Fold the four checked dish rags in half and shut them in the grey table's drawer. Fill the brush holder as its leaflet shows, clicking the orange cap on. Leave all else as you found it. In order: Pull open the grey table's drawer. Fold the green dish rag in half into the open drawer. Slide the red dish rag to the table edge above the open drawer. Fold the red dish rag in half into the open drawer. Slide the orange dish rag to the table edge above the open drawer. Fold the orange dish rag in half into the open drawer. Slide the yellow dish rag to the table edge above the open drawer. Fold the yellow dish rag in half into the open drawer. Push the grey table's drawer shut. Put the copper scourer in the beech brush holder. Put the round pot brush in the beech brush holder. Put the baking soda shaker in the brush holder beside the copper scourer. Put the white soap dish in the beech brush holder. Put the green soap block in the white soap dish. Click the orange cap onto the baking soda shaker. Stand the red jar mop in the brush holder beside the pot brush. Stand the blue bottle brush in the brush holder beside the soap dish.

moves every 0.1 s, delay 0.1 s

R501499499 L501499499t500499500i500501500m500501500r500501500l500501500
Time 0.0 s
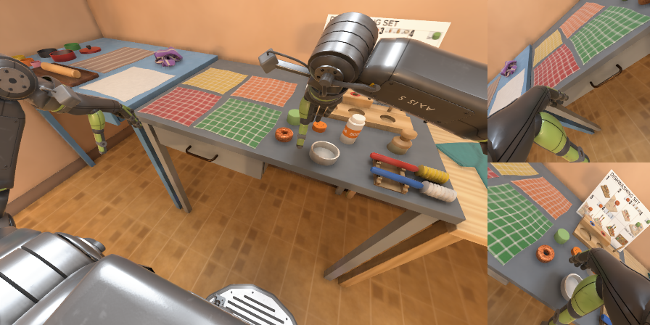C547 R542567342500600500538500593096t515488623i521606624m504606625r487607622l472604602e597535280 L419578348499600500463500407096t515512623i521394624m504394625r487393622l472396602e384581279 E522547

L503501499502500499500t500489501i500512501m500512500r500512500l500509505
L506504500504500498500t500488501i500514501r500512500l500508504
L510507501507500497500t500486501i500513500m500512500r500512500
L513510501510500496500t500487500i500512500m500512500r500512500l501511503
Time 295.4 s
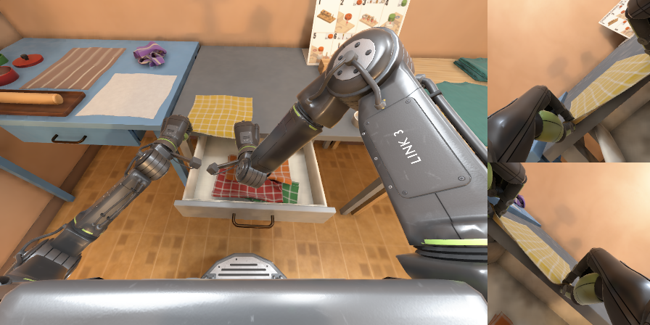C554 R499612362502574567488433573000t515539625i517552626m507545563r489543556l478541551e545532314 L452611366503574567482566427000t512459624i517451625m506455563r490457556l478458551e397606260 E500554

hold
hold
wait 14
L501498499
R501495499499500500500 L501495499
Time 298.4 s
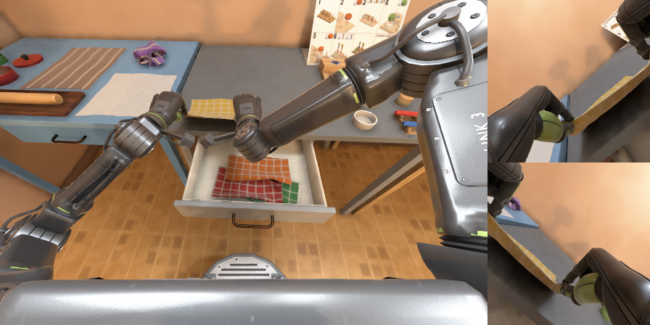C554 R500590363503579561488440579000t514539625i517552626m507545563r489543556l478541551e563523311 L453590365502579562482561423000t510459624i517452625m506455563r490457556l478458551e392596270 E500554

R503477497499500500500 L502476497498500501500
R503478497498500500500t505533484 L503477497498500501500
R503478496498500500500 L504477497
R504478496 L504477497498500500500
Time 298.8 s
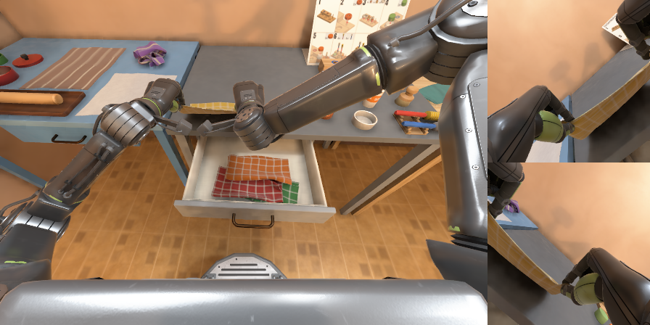C554 R500581362503581559488442580000t513539625i517552626m507545563r489543556l478541551e567517309 L454581364502581559482559421000t510459624i517452625m506455563r490457556l478458551e393592276 E500554

R504478497499500501500 L504478497e500487514
R504479496498500500500 L504478496498500500500e501487513
R504478496498500500500 L504478496
R505477496498500500500 L505477496499501500500
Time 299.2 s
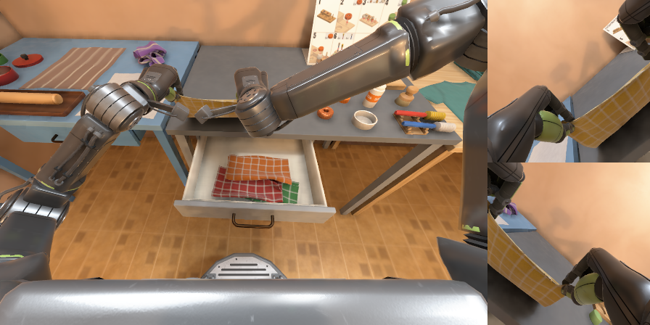C554 R501572361503582557488444582000t512540625i517551626m507545563r489543556l478541551e570511305 L455572363502582557482556419000t510459624i517452625m506455563r490457556l478458551e393587281 E500554

R506478496 L506478496498500500500
R507476496499500500500 L507476496
R508475496498500500500 L508475495499500501500
R509475495 L509475495499500501500
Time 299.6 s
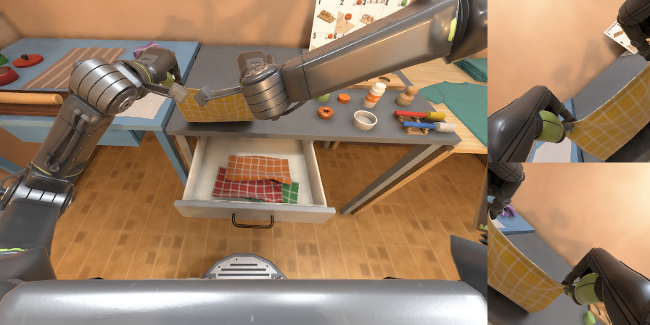C554 R504562359503583555488445583000t508543623i517548625m507545563r489543556l478541551e574505301 L457562361502583555482555418000t510459624i517452625m506455563r490457556l478458551e396582288 E500554

R511476495499500501500 L511476495499500500500
R512478495499500501500 L512478495498500500500
R512482495498500500500 L513482495
R513487495 L513487495499500500500
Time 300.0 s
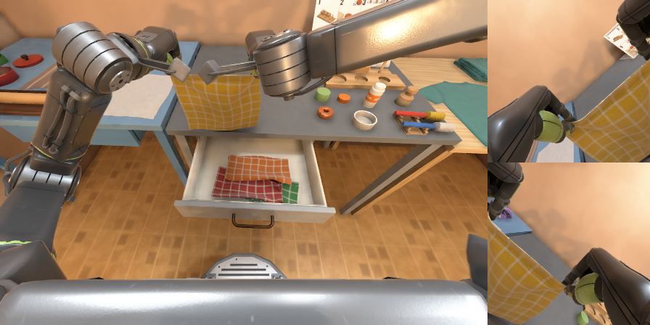C554 R508553357502584553488447584000t508543623i517547624m507545563r489543556l478541551e581501295 L461553360502584554482553417000t510459624i517452625m506455563r490457556l478458551e401576295 E500554

R514491495499501500500 L513491495498500500500
R515496495498501500500 L515495494497500501500
R518499495497500500500 L518500494497500501500
R521502494496500500500 L521502494497500500500
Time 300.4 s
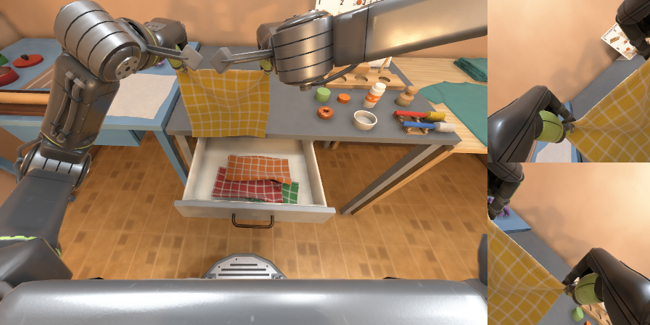C554 R514550356503586551489450586000t508543623i518547624m507545563r489543556l478541551e586499291 L467550358501586551481550416000t510459624i517452625m506455563r490457556l478458551e406573301 E500554

R523505494496500500500 L523504494497500500500
R523506495497500500500e520505489 L522505495497500500500
R522507495497500500500e519505489 L521507495496500500500
R519507495496500500500 L519508495496500500500
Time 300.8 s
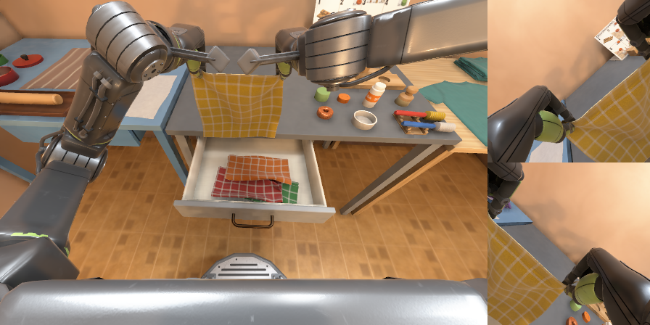C554 R523553353502589546489454588000t508543623i518547624m507545563r489543556l478541551e595501287 L476553355502588547482546413000t510459624i517452625m506455563r490457556l478458551e413572305 E500554

R516508495496500500500 L516508496497500500500
R513510496496500500500 L513510497496500501500
R511511497496500500500 L511511497495500500500
R510514498495501500500 L510513497496501500500
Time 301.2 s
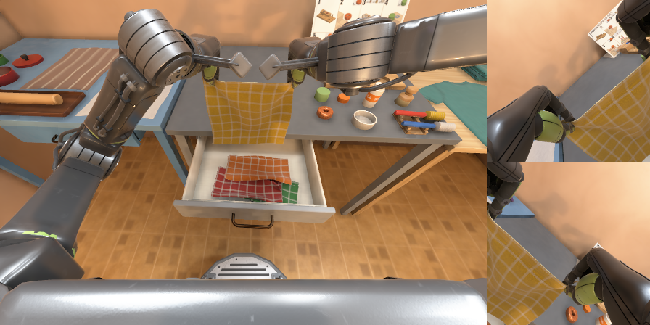C554 R530557352502591541488459591000t508543623i518547624m507545563r489543556l478541551e601504284 L483557354501591541481541411000t510459624i517452625m506455563r490457556l478458551e419573307 E500554

R509516497495501500500 L509516497496500500500
R507518497496500500500 L508519497495500500500e503506499
R507520497496500500500 L507520498495500500500
R505519498496500500500t511529486 L504519499496500500500
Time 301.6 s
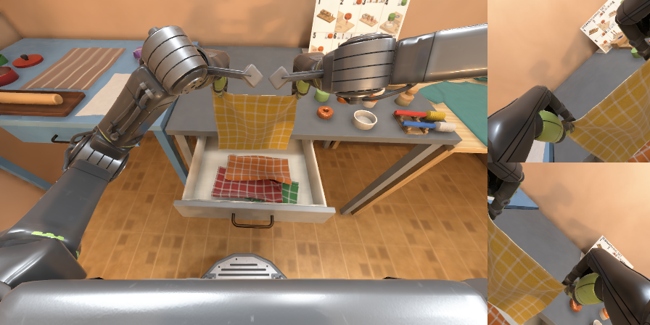C554 R534565351502594535489466593000t507544623i518546624m507545563r489543556l478541551e605508283 L487565353501594535481534408000t510459624i517452625m506455563r490457556l478458551e422575307 E500554

R504517499496500501500 L503518498497500500500
R502515499497500500500 L502516498497500500500
R501512499498500500500t508515493i501495496e499502503 L501511499498500500500
R500506499i501497498 L500506499
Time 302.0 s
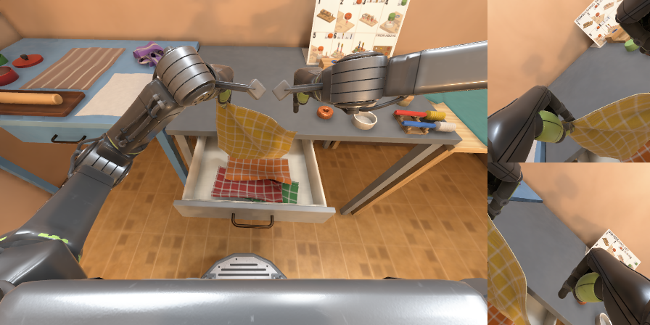C554 R535573350502595530489471595000t510558617i522525613m506546562r489543556l478541551e606511285 L489573353501595530481530406000t510459624i517452625m506455563r490457556l478458551e423579306 E500554

R499500499 L499501499
Rt505485507i495525513m500498501r500500501
Rm500497505r500498504l501499503
Rm500496507r501498506l501498505
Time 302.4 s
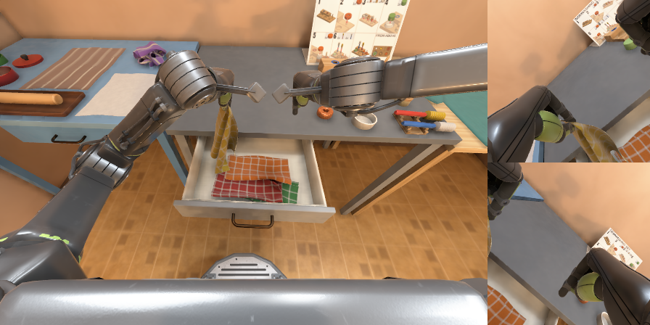C554 R536574350501596529489471595000t509554620i520531617m506547563r490543556l478541551e606511285 L489574353501595530481530406000t510459624i517452625m506455563r490457556l478458551e422580305 E500554

Rm500498508r500498507l501498506
R499499499t509516492i503490494m500499505r500499504 L498499499
Rt508509496i502497499m500500497r500500497l501501498
Rt506499501i500507503m500500497r500500497l501501497 L498499499
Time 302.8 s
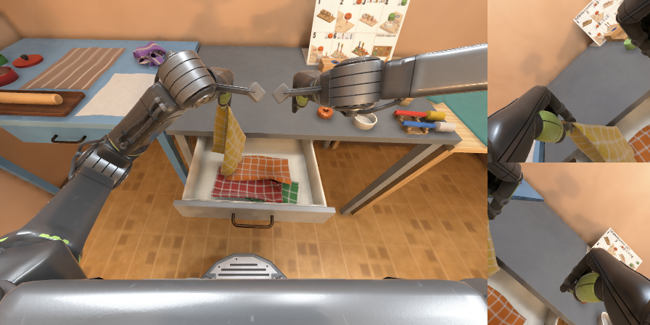C554 R535574350501596529489471595000t508551621i519537620m506544570r490540563l479539558e605511285 L488574353501595530481530406000t510459624i517452625m506455563r490457556l478458551e422580305 E500554

R499499499t505490504i498515506m500500497r500500497
Ri497512504m500499500r500501500l499500500
Rm500499503r500500503l500500502
Ri500507502m500500505r500500504l500499503
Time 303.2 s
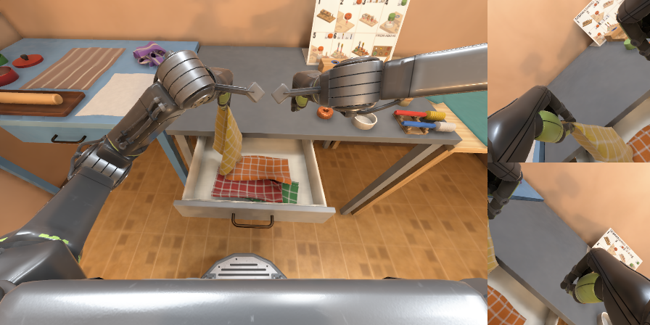C554 R535574350501596529489471595000t508547622i519545623m506544568r490541560l479540555e605511285 L488574353501595530481530406000t510459624i517452625m506455563r490457556l478458551e422580305 E500554

Rt505499500i501503501m500500502r500500502l500500501
Rm500500499r500500499l500500499
Rm500500497r500500498
Rt504498501i501504502
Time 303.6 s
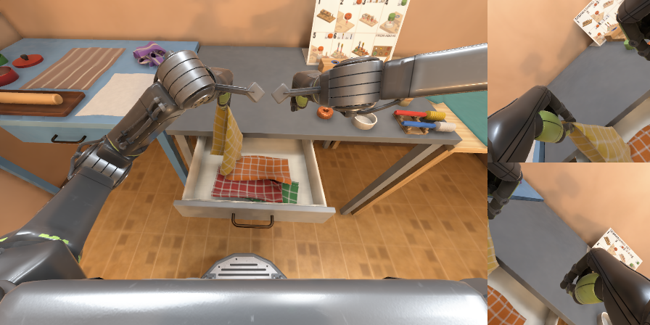C554 R535574350501596529489471595000t509548621i520544623m506543570r490541562l478540556e605511285 L488574353501595530481530406000t510459624i517452625m506455563r490457556l478458551e422580305 E500554

Rt503497501
Rr500501499
Rl500501499
hold
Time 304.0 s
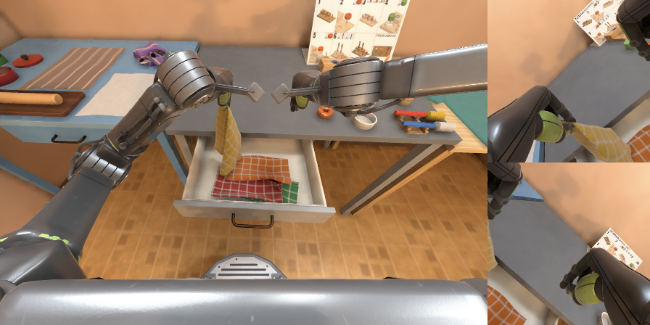C554 R535574350501596529489471595000t509547621i520545623m506544569r490541561l478540556e605511285 L488574353501595530481530406000t510459624i517452625m506455563r490457556l478458551e422580305 E500554

hold
Rl501500500
Ri501504502
hold
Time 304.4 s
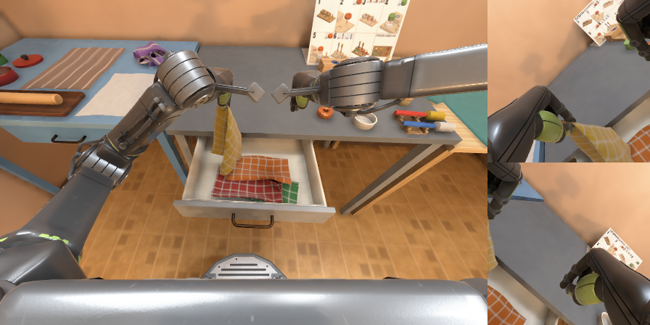C554 R535574350501596529489471595000t509547621i520545624m506544569r490542561l479540555e605511285 L488574353501595530481530406000t510459624i517452625m506455563r490457556l478458551e422580305 E500554

Rt502497501
Rt502495501i500505502m500500501r500499501l500499501
Rt502496501m500500502r500499502l500499502
Rt502497501i501504501
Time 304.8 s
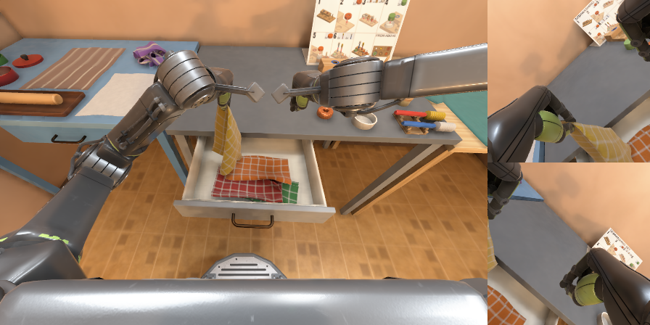C554 R535574350501596529489471595000t509545621i521547625m506544569r490541561l479540556e605511285 L488574353501595530481530406000t510459624i517452625m506455563r490457556l478458551e422580305 E500554

Rt502500500i501500500l501500500
Rt502503499i501497499m500500499r500500499l500501499
Rt503514495i500484493m500500498
Rt504524489i504476487m500500497r500500497l500501498
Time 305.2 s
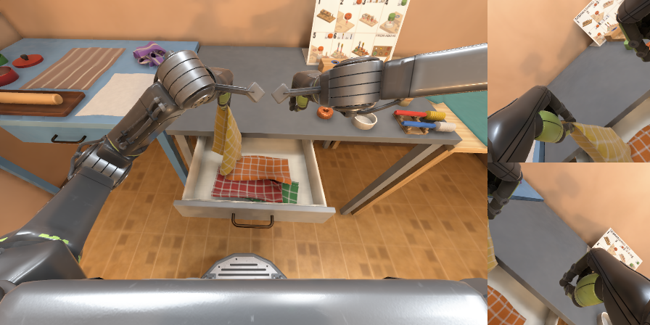C554 R535574350501596529489471595000t510545621i521548625m506544570r490541562l479540556e605511285 L488574353501595530481530406000t510459624i517452625m506455563r490457556l478458551e422580305 E500554

Rt504519491i506481490m500500497l501501498
Rt504500501i504504502m500500497r500500497l501501498
Rt503495503i503511505m500500497r500501497l500501498
Rt503492504i503512505l500500498 Li506529483
